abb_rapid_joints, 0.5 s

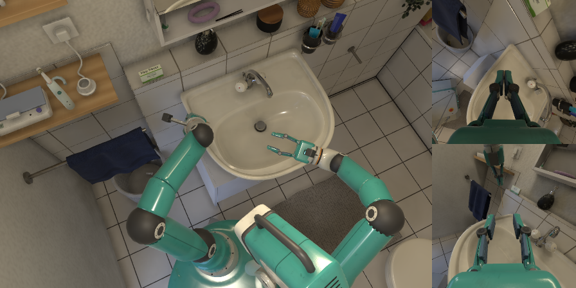R joints -8 36 110 84 69 13, 469 77 1018, 0 100 -1, 92 1 40, 36. L joints -3 -9 118 122 -52 -62, 435 374 1048, 47 40 -78, 87 -9 48, 1. Torso joints 447. Camera -1 115 2135, 33 12 -94, 35 -94 0
T_ROB_R: MoveAbsJ [-8.0,35.6,110.2,84.4,68.9,13.1], vmax, fine, tool0;
T_ROB_R: g_MoveTo 36.2;
T_ROB_L: MoveAbsJ [-2.6,-8.9,117.8,122.4,-52.1,-62.4], vmax, fine, tool0;
T_ROB_L: g_MoveTo 1.0;
Set_torso [447.1];

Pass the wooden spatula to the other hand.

T_ROB_R: MoveAbsJ [-12.7,54.8,88.3,78.7,72.2,9.1], vmax, fine, tool0;
T_ROB_L: MoveAbsJ [-2.7,-11.2,125.9,132.2,-38.5,-51.7], vmax, fine, tool0;
T_ROB_L: g_MoveTo 0.4;
